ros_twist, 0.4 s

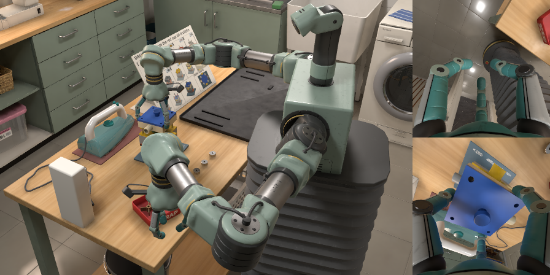R 589 -161 164, 1 0 -100, 16 99 0, 109, tips 0 -56 147, 57 33 147, -56 33 147. L 336 402 225, 0 0 -100, 71 -70 0, 37, tips 0 27 146, 23 -13 146, -23 -13 146. Base. Camera 14 1153 1060, 23 -79 -57, -96 -28 0

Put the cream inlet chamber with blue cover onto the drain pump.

right_twist: {linear: {x: 0.001, y: 0.003, z: -0.011}, angular: {x: 0.00, y: 0.00, z: 0.00}}
right_gripper: {position: 0.094}
right_thumb: {thumb_x: 0.000, thumb_y: 0.000, thumb_z: 0.000}
right_index: {index_x: 0.000, index_y: 0.000, index_z: 0.000}
right_middle: {middle_x: 0.000, middle_y: 0.000, middle_z: 0.000}
left_twist: {linear: {x: 0.000, y: 0.000, z: 0.000}, angular: {x: 0.00, y: 0.00, z: 0.00}}
left_gripper: {position: 0.037}
left_thumb: {thumb_x: 0.000, thumb_y: 0.000, thumb_z: 0.000}
left_index: {index_x: 0.000, index_y: 0.000, index_z: 0.000}
left_middle: {middle_x: 0.000, middle_y: 0.000, middle_z: 0.000}
cmd_vel: {linear: {x: 0.000, y: 0.000}, angular: {z: 0.000}}
